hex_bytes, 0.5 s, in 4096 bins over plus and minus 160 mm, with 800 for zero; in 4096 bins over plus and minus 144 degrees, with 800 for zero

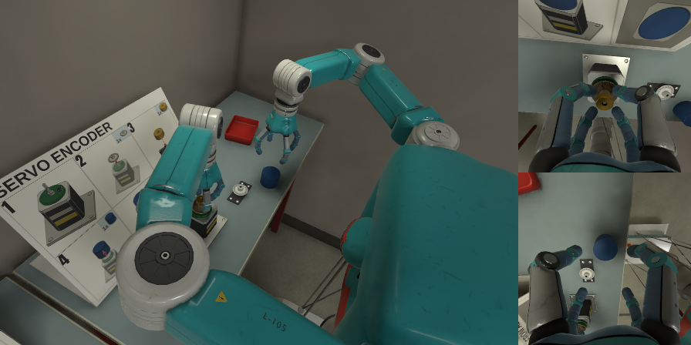R 121 505 625, 1 100 -1, 33 -1 -94, 84, tips 0 -49 123, 49 0 123, 0 49 123, -49 0 123. L -63 529 436, 0 100 0, -41 0 91, 35, tips 0 24 123, 24 0 123, 0 -24 123, -24 0 123. Base. Camera 644, 10 69 71, 99 -14 0

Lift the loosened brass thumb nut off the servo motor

8008008008008008005638008008008008008008008008008008008007FF7F7803801802B94B93800800800800800800800800800800800800800800800
